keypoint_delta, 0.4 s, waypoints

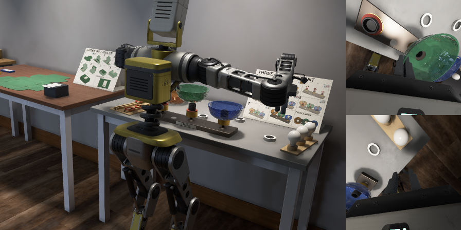R 478 401 1395, 0 100 0, 34 0 -94, 28. L 42 410 1749, 25 97 -6, 94 -25 -22, 3. Base. Camera 599, 1 30 95, 100 -5 0

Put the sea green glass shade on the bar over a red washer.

R500500500 L502500495498500496507498495
